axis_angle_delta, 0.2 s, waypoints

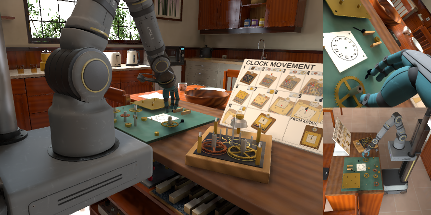R 471 147 87, 4 0 -100, 95 30 4, 34, tips 13 16 105, 20 63 105, 5 62 105. Base. Camera -146 -468 323, 66 71 -26, 74 -68 1

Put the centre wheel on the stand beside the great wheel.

position: 0.0 0.1 -0.5; rotation: 0.90 -0.15 0.42 0.2; gripper: 3.5; thumb: 0.0 0.0 0.0; index: 0.0 0.0 0.0; middle: 0.0 0.0 0.0
base: 0.0 0.0 0.0
